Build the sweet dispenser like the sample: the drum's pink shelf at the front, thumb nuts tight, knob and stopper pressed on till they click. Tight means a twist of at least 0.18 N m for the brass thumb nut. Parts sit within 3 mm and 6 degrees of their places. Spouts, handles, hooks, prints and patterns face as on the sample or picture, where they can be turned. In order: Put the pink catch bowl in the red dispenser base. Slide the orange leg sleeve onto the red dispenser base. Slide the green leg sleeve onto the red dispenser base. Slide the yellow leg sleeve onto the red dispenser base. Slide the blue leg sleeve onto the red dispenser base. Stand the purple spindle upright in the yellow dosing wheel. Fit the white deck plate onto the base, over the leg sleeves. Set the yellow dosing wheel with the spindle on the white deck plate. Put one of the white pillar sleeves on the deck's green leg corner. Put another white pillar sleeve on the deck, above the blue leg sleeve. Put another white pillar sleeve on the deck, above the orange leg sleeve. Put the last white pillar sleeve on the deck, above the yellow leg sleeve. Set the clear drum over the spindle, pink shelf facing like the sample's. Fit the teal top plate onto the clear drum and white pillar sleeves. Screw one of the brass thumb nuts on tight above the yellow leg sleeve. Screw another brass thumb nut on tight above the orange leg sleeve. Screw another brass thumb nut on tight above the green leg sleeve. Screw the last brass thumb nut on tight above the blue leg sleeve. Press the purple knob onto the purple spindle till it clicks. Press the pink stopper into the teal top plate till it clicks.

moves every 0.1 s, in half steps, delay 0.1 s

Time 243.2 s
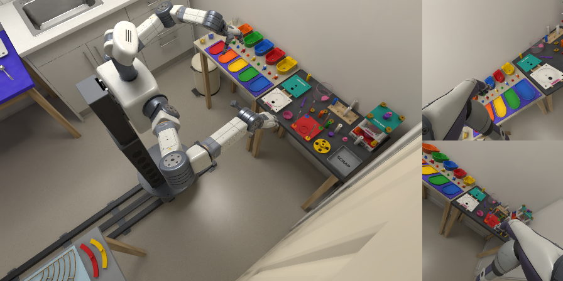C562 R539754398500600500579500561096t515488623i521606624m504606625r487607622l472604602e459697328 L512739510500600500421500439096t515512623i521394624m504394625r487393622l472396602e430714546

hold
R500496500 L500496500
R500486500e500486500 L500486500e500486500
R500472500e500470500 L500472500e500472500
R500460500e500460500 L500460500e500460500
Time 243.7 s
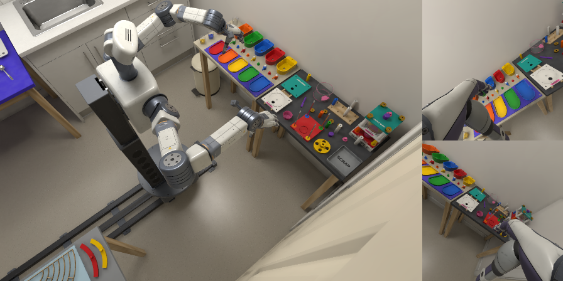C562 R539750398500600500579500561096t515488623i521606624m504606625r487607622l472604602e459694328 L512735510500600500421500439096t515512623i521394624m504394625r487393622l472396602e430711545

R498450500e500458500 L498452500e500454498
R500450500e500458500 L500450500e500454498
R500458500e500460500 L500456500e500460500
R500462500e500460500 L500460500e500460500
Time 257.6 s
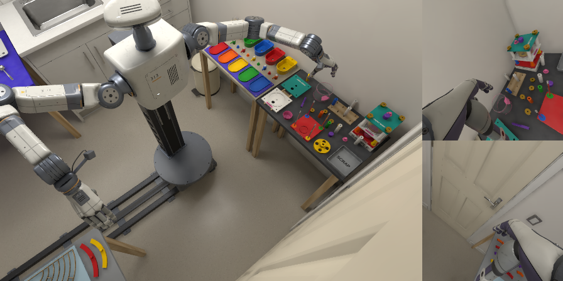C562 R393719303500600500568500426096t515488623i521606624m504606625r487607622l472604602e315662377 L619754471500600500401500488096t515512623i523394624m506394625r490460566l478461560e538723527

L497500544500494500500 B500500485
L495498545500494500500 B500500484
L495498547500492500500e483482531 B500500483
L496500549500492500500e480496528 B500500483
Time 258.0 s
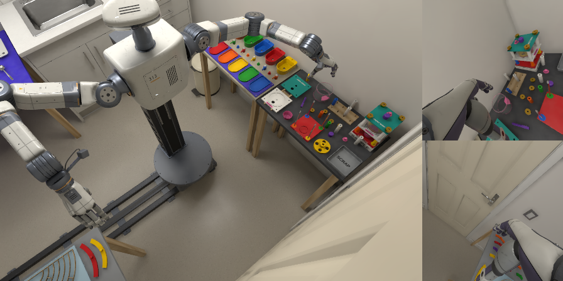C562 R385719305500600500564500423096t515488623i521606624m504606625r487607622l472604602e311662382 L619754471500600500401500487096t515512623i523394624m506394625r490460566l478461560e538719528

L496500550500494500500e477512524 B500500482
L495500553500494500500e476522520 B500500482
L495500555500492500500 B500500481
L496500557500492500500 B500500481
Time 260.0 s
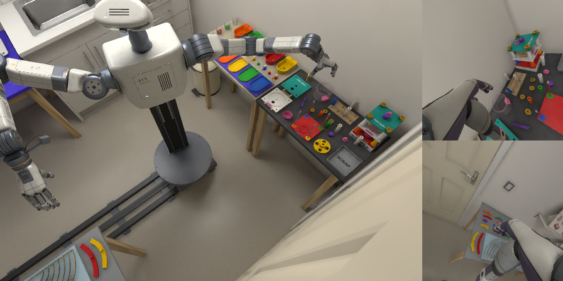C562 R342719320500600500539500408096t515488623i521606624m504606625r487607622l472604602e294662416 L619754471500600500401500487096t515512623i523394624m506394625r490460566l478461560e532740510

L498500540500494500500e487502514 B500500486
L497502538500494500500e487500514 B500500487
L496500534500494500500 B500500488
L498500532 B500500489
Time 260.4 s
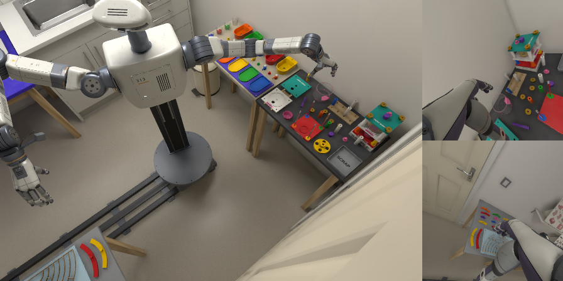C562 R336719324500600500535500406096t515488623i521606624m504606625r487607622l472604602e292662421 L619754471500600499401500487096t515512623i523394624m506394625r490460566l478461560e531741508

L497500530500496500500 B500500490
L498500525 B500500491
L499500521502496500500 B500500492
L499502519 B500500493
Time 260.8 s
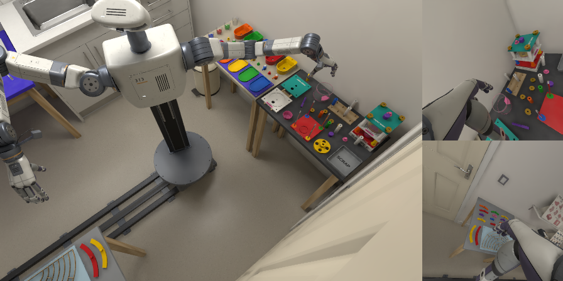C562 R332719326500600500532500405096t515488623i521606624m504606625r487607622l472604602e291662424 L619754471500600500401500487096t515512623i523394624m506394625r490460566l478461560e531742506

L498500515500498500500 B500500494
L499500513 B500500496
L500500508 B500500497
hold
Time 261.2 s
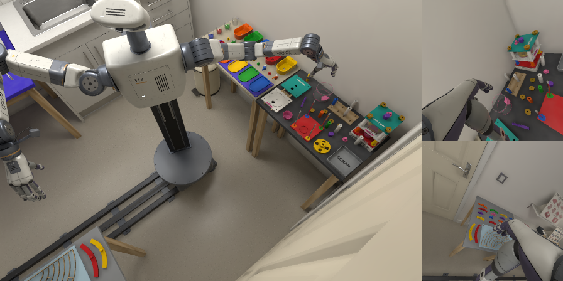C562 R330719328500600500530500405096t515488623i521606624m504606625r487607622l472604602e291662426 L619754471500600500401500488096t515512623i523394624m506394625r490460566l478461560e530743505

L500500502500498500500
hold
hold
L491510496500506500500t500497501i500504501m500504500
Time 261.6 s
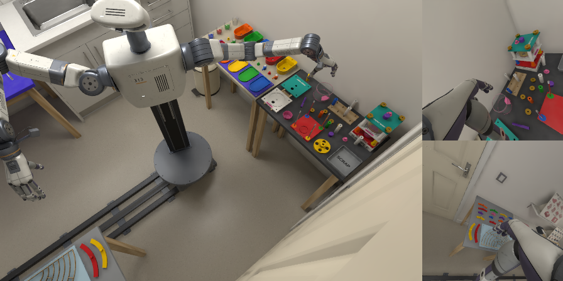C562 R330719328500600500530500405096t515488623i521606624m504606625r487607622l472604602e291662426 L619754471500600500401500487096t515512623i523394624m506394625r490460566l478461560e530743505

L481524488498514500500t500488501i500515501m500512500
L467538484496524501500m500512500
L459546477496530501500t500488500i501511500m500512500
L452556475494534501500t500491500m500505500
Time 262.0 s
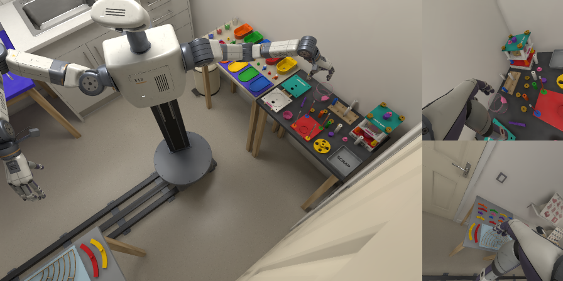C562 R330719328500600500530500405096t515488623i521606624m504606625r487607622l472604602e291662426 L614760468500600498400500500079t515501624i523409625m506405625r490460566l478461560e524748507

L448560472494536501500i500504500m500505500
L448562472494538501500t500494500l501500500
L450560471494538501500t501477498i499511500m500512499r500499498l501500498
L448562472494538501500t500491500i500504500m500505500r500500499l501500499
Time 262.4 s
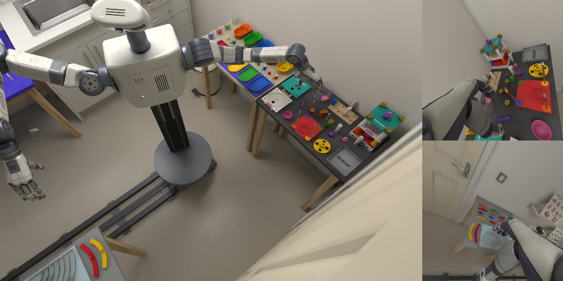C562 R330719328500600500530500405096t515488623i521606624m504606625r487607622l472604602e291662426 L603773462498600495404499527064t515492624i524414625m506412625r490460566l479461560e512754509

L448564472494538501500t500505500i500498500m501500500r500500501l500500501
L452570475495536503500l500500501
L457580478495536503500m500497500r500500501
L471584485494530501500
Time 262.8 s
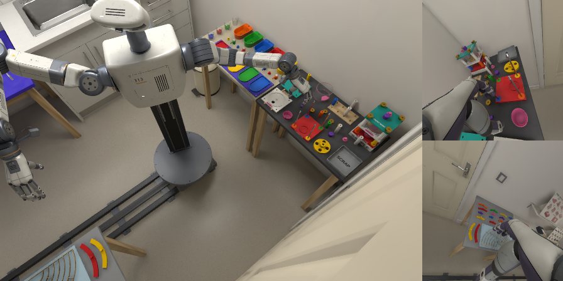C562 R330719328500600500530500405096t515488623i521606624m504606625r487607622l472604602e291662426 L591790456494599492417499556062t515491624i523414626m507414625r490460566l479461560e503758511

L485580491496520501500
L493564496498514500500
L498540499
L500518500500502500500
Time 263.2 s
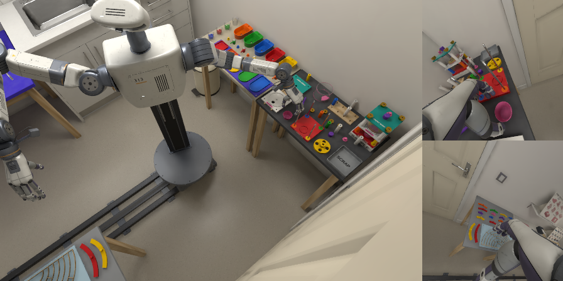C562 R330719328500600500530500405096t515488623i521606624m504606625r487607622l472604602e291662426 L589804454493599491424500565063t515492624i523414626m506414625r490460566l479461560e501760509

hold
hold
hold
hold
L500514498
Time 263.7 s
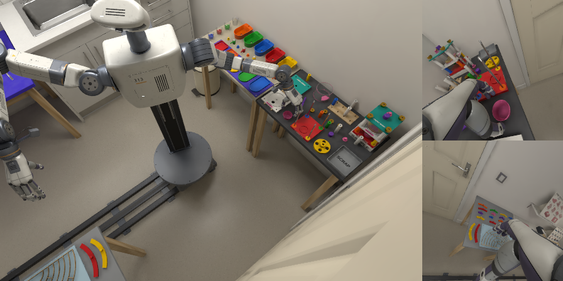C562 R330719328500600500530500405096t515488623i521606624m504606625r487607622l472604602e291662426 L589805454492599491424500565063t515492624i523414626m506414625r490460566l479461560e501761509

L499528496499500502500
L497534497
L498532499t500494500i500504500m500505500
L498526499
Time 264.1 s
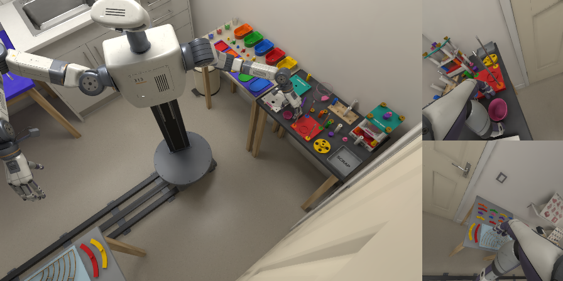C562 R330719328500600500530500405096t515488623i521606624m504606625r487607622l472604602e291662426 L588811454491599490424500565061t515491624i523415626m506415625r490460566l479461560e500762507

L500516498t500494500i500504500m500505500
L500508498t500496500i500505500m500505500
Lt500496500m500505500
Lt500496500i500505500m500505500
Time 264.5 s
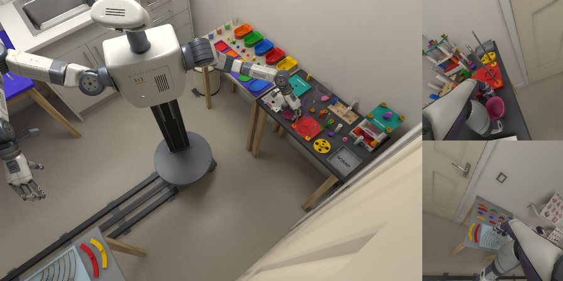C562 R330719328500600500530500405096t515488623i521606624m504606625r487607622l472604602e291662426 L588813453491599490424500565047t515484624i523421626m506422625r490460566l479461560e500763506

Lt500496500i500505500m500505500
Lt500496500i500505500m500505500
Lt500499500i500501500m500501500
L498498500t500493499i500502499m500502499r500500499l500500499
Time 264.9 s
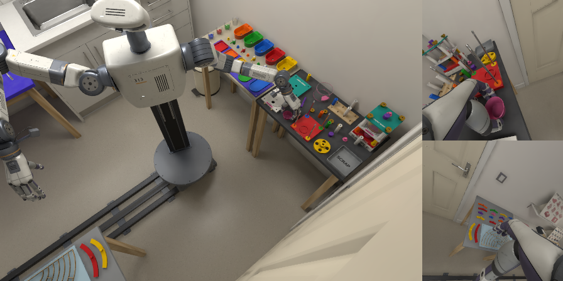C562 R330719328500600500530500405096t515488623i521606624m504606625r487607622l472604602e291662426 L588813453491599490424500565044t515484625i524424626m506425626r490460566l479461560e500763506

L498482500t500488498i500504499m500504499r500500497l501500497
L500462500t501486498i500506499
L502440500500502500500i499507499m500507498r500500497l501500497
L500422502t501487498i499508499r500500497l501500497
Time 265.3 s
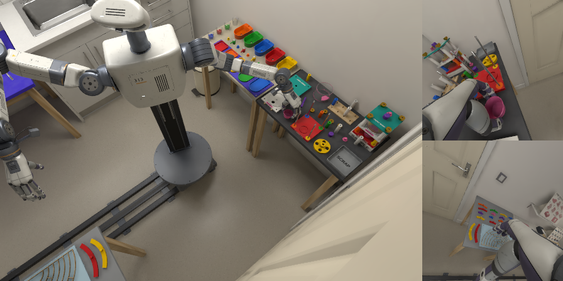C562 R330719328500600500530500405096t515488623i521606624m504606625r487607622l472604602e291662426 L588806454491599490424500565042t515481624i524424625m506425625r490460563l479461557e501761509

L500410500500502500500r500500497
L500402500500502500500r500500497l500500498
L502396500500502500500
L505402495500502500500i499507499r500499497l500500498
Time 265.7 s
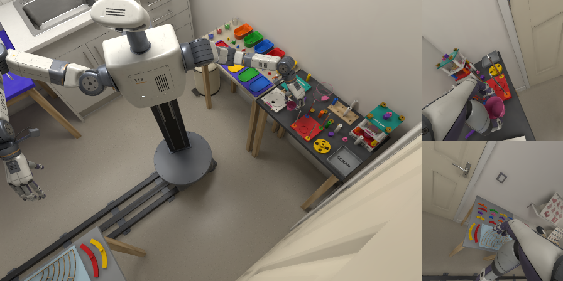C562 R330719328500600500530500405096t515488623i521606624m504606625r487607622l472604602e291662426 L588785454492599491425500566041t515481624i524425625m506425625r490460560l479461554e505755513

L521410476500504500500
L537428458500504502500
L553458439500504502500r499499499l500499499
L560488427500506500500
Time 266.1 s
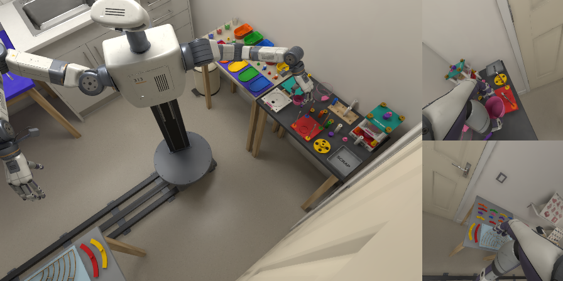C562 R330719328500600500530500405096t515488623i521606624m504606625r487607622l472604602e291662426 L595769445491599491427499568041t515481624i524425625m506425625r490459557l479460552e519748510

L563512424500506498500
L557532432500506498500r500499499l500499499
L538562453
L520588474500502500500
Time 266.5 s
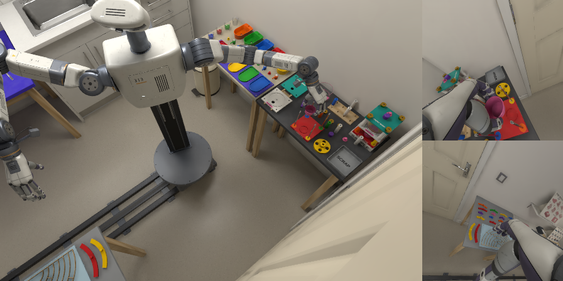C562 R330719328500600500530500405096t515488623i521606624m504606625r487607622l472604602e291662426 L607776431491599492430499571041t515481624i524425625m506425625r490458556l478459551e531746501

L506602492500502500500
L500600500500502498500
L498588500
L498572500
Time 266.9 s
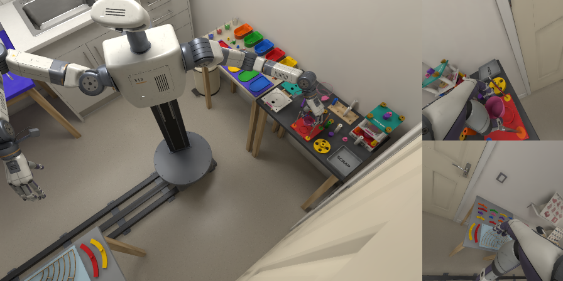C562 R330719328500600500530500405096t515488623i521606624m504606625r487607622l472604602e291662426 L607797430491599492431500572041t515481624i524425625m506425625r490458556l478459551e528752497

L500554500500502500500
L500536500
L500516500
L498504500
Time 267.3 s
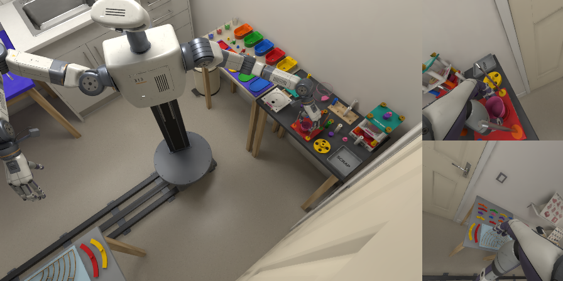C562 R330719328500600500530500405096t515488623i521606624m504606625r487607622l472604602e291662426 L607806430490599492432499573041t515481624i524425625m506425625r490458556l478459551e527754495

hold
hold
hold
L502502500500500498500
L502504500
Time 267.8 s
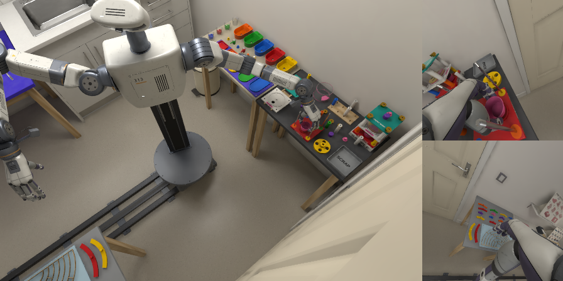C562 R330719328500600500530500405096t515488623i521606624m504606625r487607622l472604602e291662426 L607805430491599492432500573041t515481624i524425625m506425625r490458556l478459551e527754495

L500508500
L500508500
L500508500
L500508500
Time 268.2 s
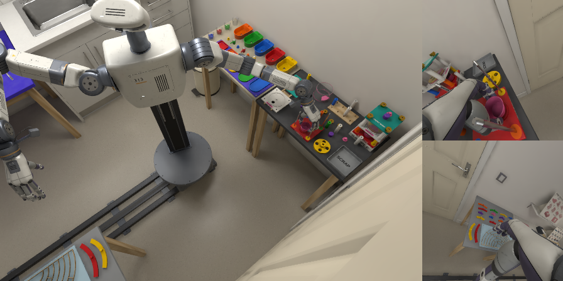C562 R330719328500600500530500405096t515488623i521606624m504606625r487607622l472604602e291662426 L607807430491599492432500573041t515481624i524425625m506425625r490458556l478459551e526755494

L500510500
L500510500
hold
hold
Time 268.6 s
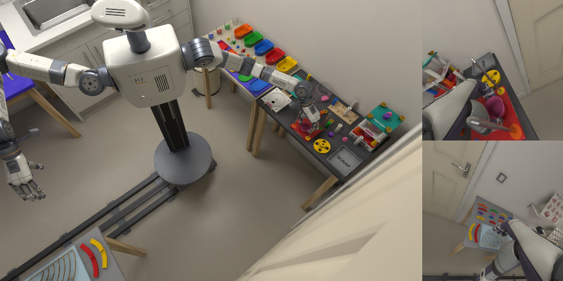C562 R330719328500600500530500405096t515488623i521606624m504606625r487607622l472604602e291662426 L607809430491599491432500573041t515481624i524425625m506425625r490458556l478459551e526755494

hold
Lt501493499i499504499m500503499
Lt500501500i500501500m500501500
L500502500t500502500i500498500m500498500
Lt500504500i500496500m500496500
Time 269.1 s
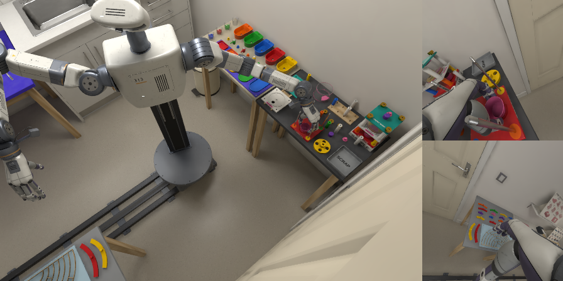C562 R330719328500600500530500405096t515488623i521606624m504606625r487607622l472604602e291662426 L607809430491599492432500573044t515484624i524424625m506425625r490458556l478459551e526755494

Lt500507500i500492500m500492500r500501502l500501501
Lm500493500l501503503
Lt500504500i500497500m500496500r500501506l501501505
Lt500501500r500501504l501501504
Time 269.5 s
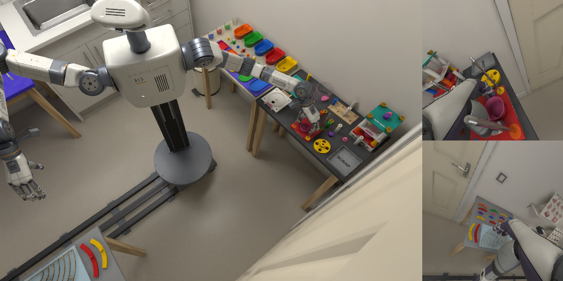C562 R330719328500600500530500405096t515488623i521606624m504606625r487607622l472604602e291662426 L607809430491599491432500573058t515490624i524417625m506417625r490459559l479461554e526756494

hold
Lr500500502l500500502
Lr500500502l500500502
Lr500500502
Lr500500502l500500502
L500490500r500500502
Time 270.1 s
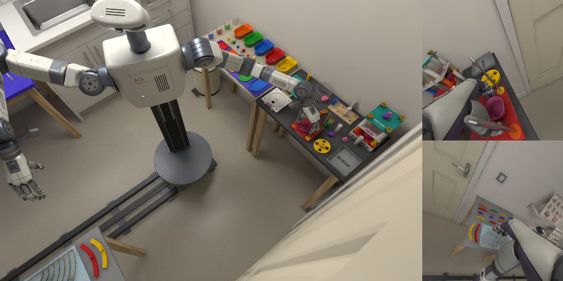C562 R330719328500600500530500405096t515488623i521606624m504606625r487607622l472604602e291662426 L607809430491599491432500573058t515490624i524417625m506417625r490460564l478461558e526756494

L500474500r500500502
L500456500
L500436500
L500420500
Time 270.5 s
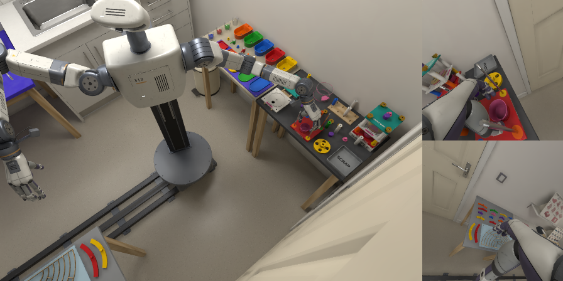C562 R330719328500600500530500405096t515488623i521606624m504606625r487607622l472604602e291662426 L607800430492599492432500573058t515490624i524417625m506417625r490460566l478461559e527753496

L500412498
L500416498
L500426500
L500446500e513476511
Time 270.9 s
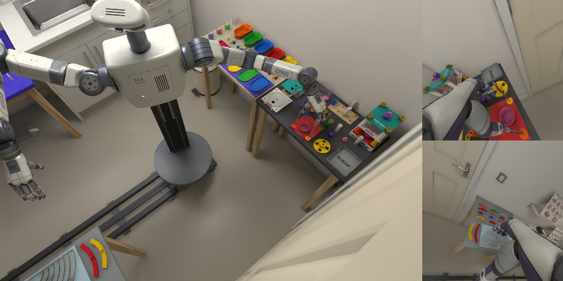C562 R330719328500600500530500405096t515488623i521606624m504606625r487607622l472604602e291662426 L607782430492599491432501573058t515490624i524417625m506417625r490460566l478461559e530748499

L500460500
L500478500
hold
L500498500
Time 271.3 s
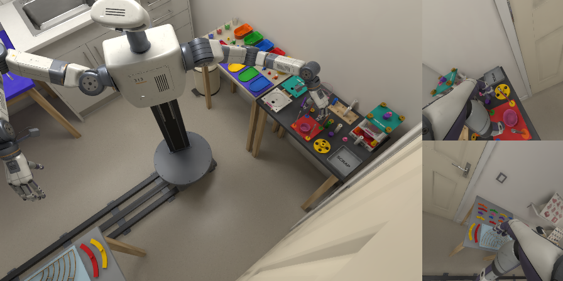C562 R330719328500600500530500405096t515488623i521606624m504606625r487607622l472604602e291662426 L607777430491599492432500573058t515490624i524417625m506417625r490460566l478461559e532745500

hold
L500500500
Li500499500m500501500
Lt500505501i498493501m499510497
Lt500513501i495485501m499529481
Lt500518499i494481499m500534463
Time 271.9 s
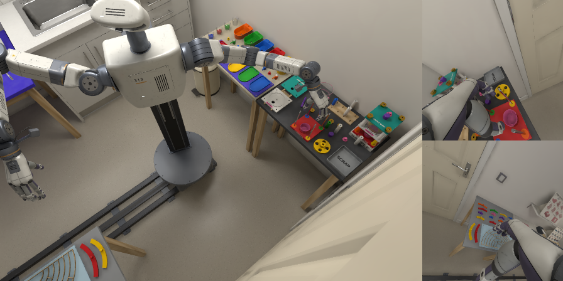C562 R330719328500600500530500405096t515488623i521606624m504606625r487607622l472604602e291662426 L607777430491599492432500573061t515496625i522408626m505431619r490460566l478461559e532745500

Lt500516497i494486497m501526460
Lt500510498m501511473
hold
Lm500501494
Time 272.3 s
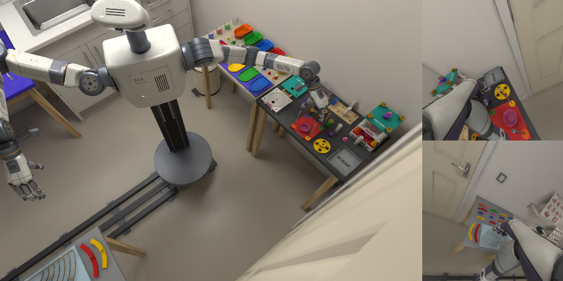C562 R330719328500600500530500405096t515488623i521606624m504606625r487607622l472604602e291662426 L607777430491599491432500573071t515512623i516395624m506457579r490460566l478461559e532745500

Lm500500496
hold
L503494503500498500500t500486502i500516502
L511480510498494500500t500483502i500518502
